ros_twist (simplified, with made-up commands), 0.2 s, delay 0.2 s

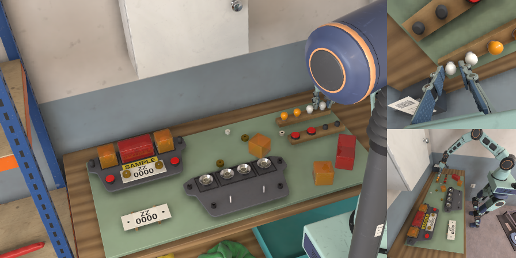R 693 -221 61, 34 -10 -94, 26 97 -1, 35. Base. Camera -565 561 1187, 74 -18 -64, -30 -95 -8

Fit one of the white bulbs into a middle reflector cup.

twist: {linear: {x: 0.000, y: 0.000, z: 0.000}, angular: {x: 0.00, y: 0.00, z: 0.00}}
gripper: {position: 0.014}
cmd_vel: {linear: {x: 0.000, y: 0.000}, angular: {z: 0.00}}
